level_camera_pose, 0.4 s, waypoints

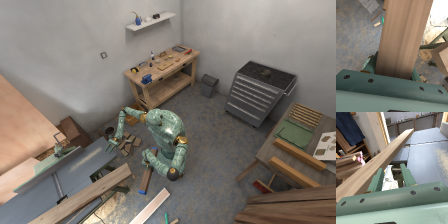R -732 1279 613, -46 18 -87, -88 1 47, 42. L -274 1283 419, -6 95 -30, -98 0 21, 55. Base. Camera 2236, -6 75 66, 100 8 0
R317820403454518413412501547042 L432821355494595470402500521055 B500500500

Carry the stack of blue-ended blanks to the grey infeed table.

R317820404454518413412501547042 L432820355494595470402500521045 B534405445
